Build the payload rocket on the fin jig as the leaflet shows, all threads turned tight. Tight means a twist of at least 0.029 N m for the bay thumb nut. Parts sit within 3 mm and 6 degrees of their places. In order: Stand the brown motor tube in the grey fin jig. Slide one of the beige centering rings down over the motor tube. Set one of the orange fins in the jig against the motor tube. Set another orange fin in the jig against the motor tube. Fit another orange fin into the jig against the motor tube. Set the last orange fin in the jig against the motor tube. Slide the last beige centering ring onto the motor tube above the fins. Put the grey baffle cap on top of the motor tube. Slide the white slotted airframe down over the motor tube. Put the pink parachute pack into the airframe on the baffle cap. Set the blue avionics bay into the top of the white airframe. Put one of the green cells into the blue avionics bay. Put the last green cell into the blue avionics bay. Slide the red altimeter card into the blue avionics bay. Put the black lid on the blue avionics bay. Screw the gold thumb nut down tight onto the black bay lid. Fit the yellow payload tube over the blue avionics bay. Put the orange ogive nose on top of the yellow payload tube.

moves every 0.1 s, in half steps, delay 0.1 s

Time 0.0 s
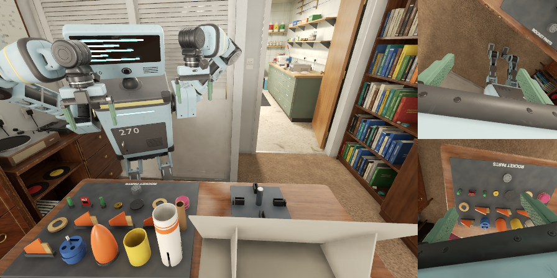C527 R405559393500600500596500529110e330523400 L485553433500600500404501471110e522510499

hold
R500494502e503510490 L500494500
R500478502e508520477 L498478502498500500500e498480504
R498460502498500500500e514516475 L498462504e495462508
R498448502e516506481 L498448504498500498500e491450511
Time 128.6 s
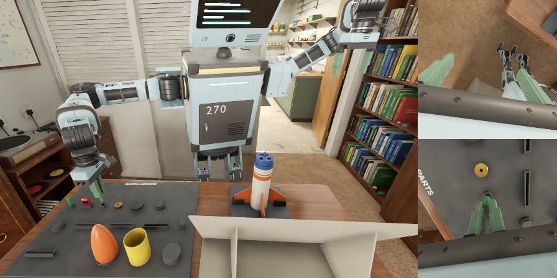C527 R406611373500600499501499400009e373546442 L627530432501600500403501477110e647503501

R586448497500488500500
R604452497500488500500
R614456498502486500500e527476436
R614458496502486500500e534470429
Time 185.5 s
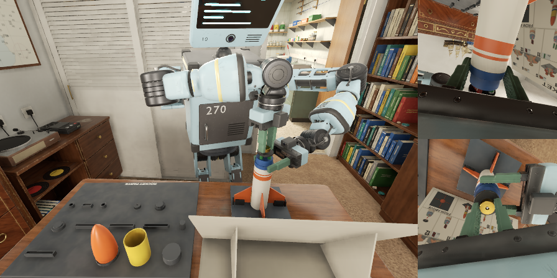C527 R539572372501600500588500547025e464529386 L537586372410518460540500408055e634535438

R500502500500618502500
R500502500502616500500e500484504
R500500498502618500500
R498500498500618500500
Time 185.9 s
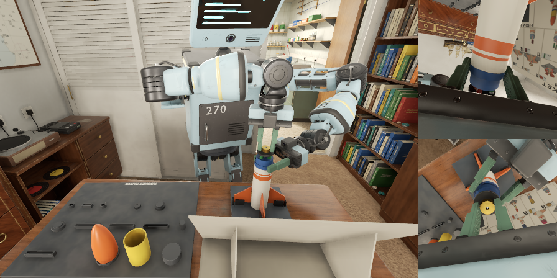C527 R539572372500600500588500453025e464525387 L537586372410518460540500408055e634535439

R500500500500618500500
R500500500500616500500
R500500500502618500500
R500500500502616500500
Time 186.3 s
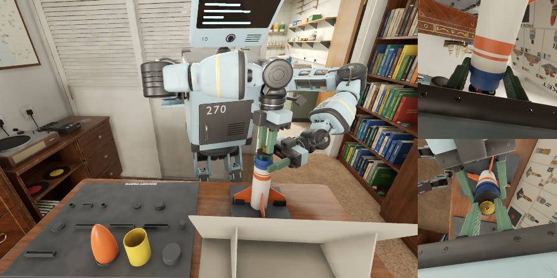C527 R539572372500600500521500402025e464523387 L537586372410518460540500408055e634535439

R500500500500616502500e501480506
R500500500500618502500
R500500500502618500500
R500500498502618500500
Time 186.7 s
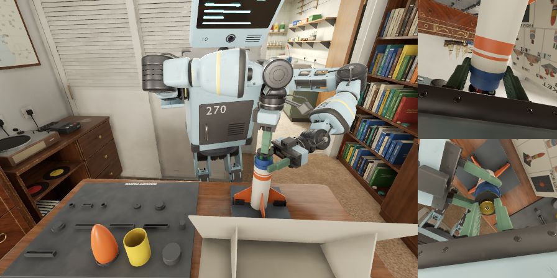C527 R539572372500600500439501421025e464519388 L537586372410517460540500408055e634535438

R498500498500616500500e501478508
R500500500500616500500
R500500500500618500500
R500500500502618502500
